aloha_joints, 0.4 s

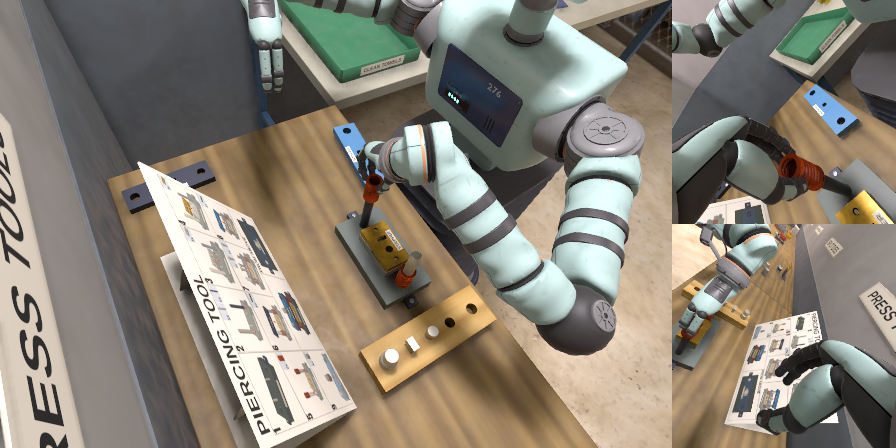R joints 90 57 -30 97 137 -113 39, 487 -126 333, 0 0 -100, 46 89 0, 40, tips 13 13 105, 20 65 105, 5 65 106. L joints 79 52 -44 120 127 -88 14, 380 35 176, 0 0 -100, 9 100 0, 23, tips 13 -21 105, 20 -57 105, 5 -57 105. Torso joints 215. Base. Camera 732 335 741, -36 -39 -85, -82 57 9
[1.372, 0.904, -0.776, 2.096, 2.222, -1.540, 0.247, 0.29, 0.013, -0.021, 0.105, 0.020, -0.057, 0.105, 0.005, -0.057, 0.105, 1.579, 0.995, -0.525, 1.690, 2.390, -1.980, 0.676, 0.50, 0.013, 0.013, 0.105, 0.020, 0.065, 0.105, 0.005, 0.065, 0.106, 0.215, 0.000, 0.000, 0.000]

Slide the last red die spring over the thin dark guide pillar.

[1.348, 0.903, -0.781, 2.111, 2.195, -1.528, 0.243, 0.11, 0.014, -0.036, 0.101, 0.019, -0.050, 0.103, 0.006, -0.049, 0.102, 1.579, 0.995, -0.525, 1.690, 2.390, -1.980, 0.676, 0.50, 0.013, 0.012, 0.105, 0.020, 0.065, 0.105, 0.005, 0.065, 0.106, 0.215, 0.000, 0.000, 0.000]
